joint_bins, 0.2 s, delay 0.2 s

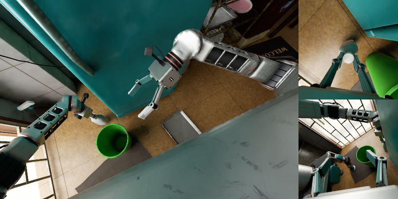R joints 71 43 -47 122 -104 78 -46, 472 -40 631, -26 83 -50, 89 1 -45, 120. L joints 83 20 -74 50 -145 68 -33, 660 256 219, 0 0 -100, -74 -67 0, 33. Torso joints 41. Camera 315 -22 1061, 33 -15 -93, -40 -92 0

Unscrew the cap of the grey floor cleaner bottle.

128 128 128 128 128 128 128 212 133 139 123 149 128 136 121 43 128
